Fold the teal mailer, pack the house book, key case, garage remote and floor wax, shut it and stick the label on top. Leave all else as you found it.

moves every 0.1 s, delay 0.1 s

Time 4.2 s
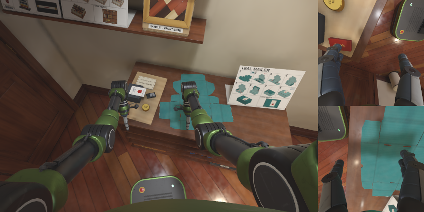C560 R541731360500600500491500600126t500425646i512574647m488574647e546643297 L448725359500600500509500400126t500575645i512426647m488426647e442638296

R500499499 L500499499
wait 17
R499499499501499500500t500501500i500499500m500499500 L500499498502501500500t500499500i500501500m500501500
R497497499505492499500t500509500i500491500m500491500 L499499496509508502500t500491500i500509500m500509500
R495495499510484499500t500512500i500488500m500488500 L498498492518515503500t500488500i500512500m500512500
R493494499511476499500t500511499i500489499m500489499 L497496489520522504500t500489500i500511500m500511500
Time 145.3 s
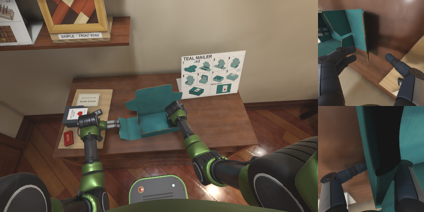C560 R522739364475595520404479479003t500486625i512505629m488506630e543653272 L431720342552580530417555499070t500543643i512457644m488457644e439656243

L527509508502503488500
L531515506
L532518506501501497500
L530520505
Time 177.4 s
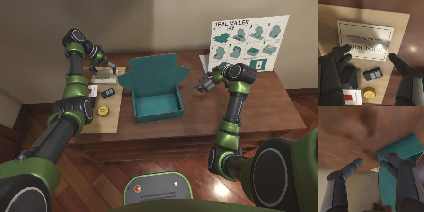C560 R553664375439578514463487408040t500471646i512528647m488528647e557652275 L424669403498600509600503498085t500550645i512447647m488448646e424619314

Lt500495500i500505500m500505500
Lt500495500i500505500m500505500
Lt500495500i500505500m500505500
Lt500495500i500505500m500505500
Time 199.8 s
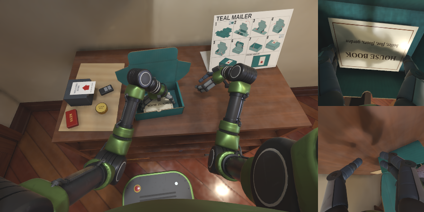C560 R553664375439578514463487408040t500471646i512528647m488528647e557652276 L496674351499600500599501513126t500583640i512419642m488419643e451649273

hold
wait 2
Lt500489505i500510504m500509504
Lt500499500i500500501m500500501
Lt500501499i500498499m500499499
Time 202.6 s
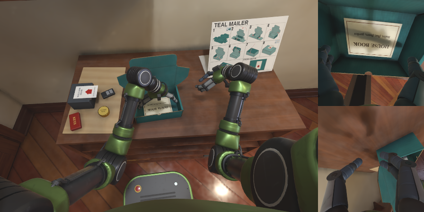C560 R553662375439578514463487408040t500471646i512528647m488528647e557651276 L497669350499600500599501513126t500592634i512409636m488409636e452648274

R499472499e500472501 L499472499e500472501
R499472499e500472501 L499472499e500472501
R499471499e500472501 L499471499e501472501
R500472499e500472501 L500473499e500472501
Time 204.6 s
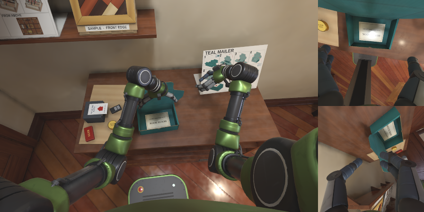C560 R553662375439578514463487408040t500471646i512528647m488528647e557652276 L497669350499600500599501513126t500592634i512409636m488409636e452649274

hold
hold
hold
hold
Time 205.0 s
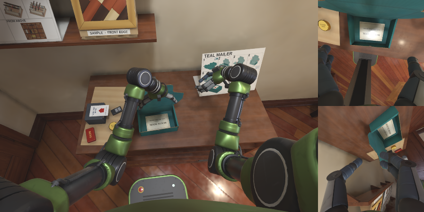C560 R553664375439578514463487408040t500471646i512528647m488528647e557652275 L497671350499600500599501513126t500592634i512409636m488409636e451649273

B502495500
B505483500
B509469500
B512461500
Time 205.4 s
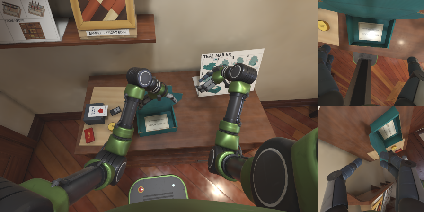C560 R554663376440578514463488408040t500471646i512528647m488528647e558652276 L498670350500600500599500513126t500592634i512409636m488409636e453649274

B511464500
B507477500
L496499498500500500500
hold
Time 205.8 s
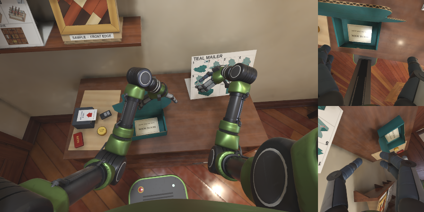C560 R551665375438577513463486408040t500471646i512528647m488528647e552652273 L494671349498600500599502513126t500592634i512409636m488409636e446649271

L490497495
hold
hold
hold
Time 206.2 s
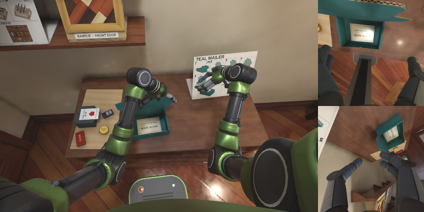C560 R554663376439578514463488408040t500471646i512528647m488528647e559652276 L497670350499600500599500513126t500592634i512409636m488409636e453649274

hold
hold
hold
hold
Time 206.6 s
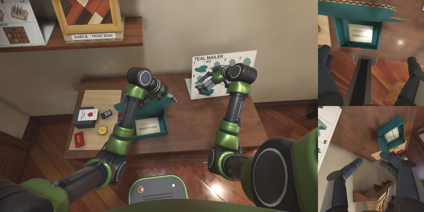C560 R552664375439578514463487408040t500471646i512528647m488528647e556652275 L496671350499600500599501513126t500592634i512409636m488409636e451649273

hold
hold
hold
L479507492499492500500t500492506i500510507m500509506
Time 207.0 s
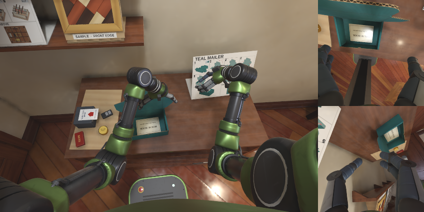C560 R553664375439578514463487408040t500471646i512528647m488528647e557652276 L497671350499600500599501513126t500592634i512409636m488409636e452649273

L458515485499485500500t500488508i500513509m500512508
L440522479498478499500t500488508i500513508m500512508
L435523477498477499500t500488506i500514506m500511506
L434523478498476499500t500489504i500513503m500512504
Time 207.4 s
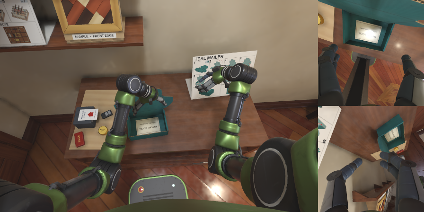C560 R553664375439578514463487408040t500471646i512528647m488528647e557652275 L484675346500600498596501530126t500580642i512421644m488421643e447652266

L435524479498476499500t500490502i500510502m500511502
L435524480498475499500t500493501i500507501
L435524481497474499500t500495500i500506500m500506500
L435524481497474499500t500495500i500505500m500505500
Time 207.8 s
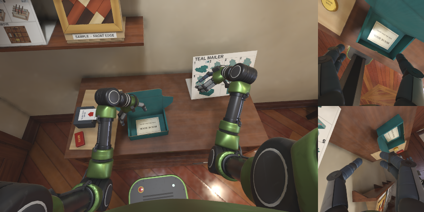C560 R553664375439578514463487408040t500471646i512528647m488528647e557652276 L462683340503600496584500555118t500568646i512434647m488433646e440655252

L434524482497473498500t500497500i500500499m500501500
L434524483498473498500t500493501i500504501m500505501
L433524484498473498500t500498500i500501500m500501500
L433524484498473498500t500494501i500506501m500505501
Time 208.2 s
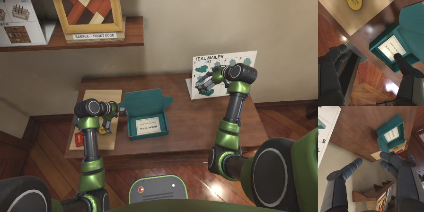C560 R553664375439578514463487408040t500471646i512528647m488528647e557652276 L441691335507600494563500578107t500562646i512438647m488438647e439656243

L433524484498473497500t500501500i500499500m500499500
L434524485499472497500m500499500
L434524487499471497500t500503499
L433524489499470498500
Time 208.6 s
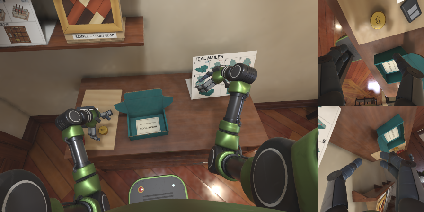C560 R553664375439578514463487408040t500471646i512528647m488528647e557652276 L419699331513599495536500593107t500562646i512438647m488438647e440656239

L432524492499469498500
L432524493500469498500
L432524495500468498500
L432524495501468498500
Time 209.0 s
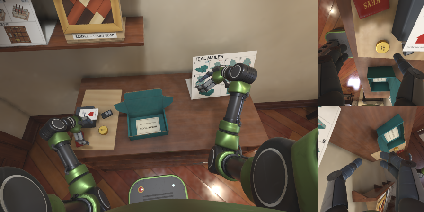C560 R553664375439578514463487408040t500471646i512528647m488528647e557652276 L397708329518598500501500600108t500563645i512438647m488438647e439656242

L435523495501469498500
L453516496501478499500
L474508498500488500500
hold
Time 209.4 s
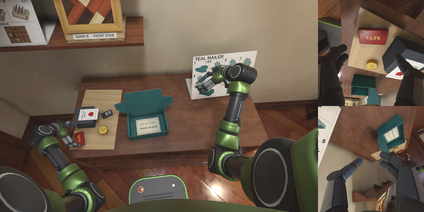C560 R553664375439578514463487408040t500471646i512528647m488528647e557652276 L378715328521598507470500595108t500563645i512438647m488438647e434655247

hold
hold
hold
L499511499500499500500t500497501i500501500m500501500
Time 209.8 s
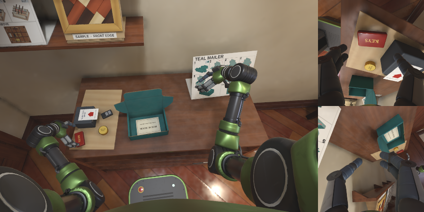C560 R553664375439578514463487408040t500471646i512528647m488528647e557652276 L376715328520598506468500595108t500563645i512438647m488438647e433655247

L499522498t500493501i500504500m500504500
L499530498500498500500t500498500i500501500m500501500
L499531498t500502500
L499528498
